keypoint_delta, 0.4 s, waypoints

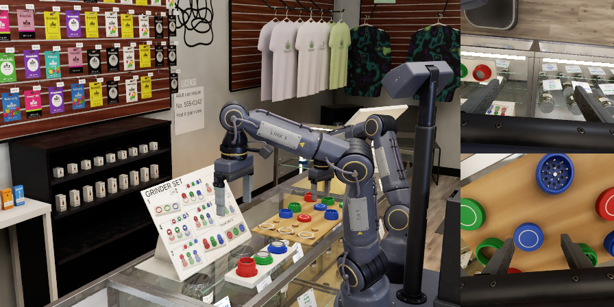R 374 676 2076, 0 100 -1, -78 -1 -63, 68. L 9 424 1240, 0 100 0, -55 0 -83, 110. Base. Camera 748, 0 23 97, 100 0 0

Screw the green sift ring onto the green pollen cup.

R549511588480499521520500485 L500500501 B500500500
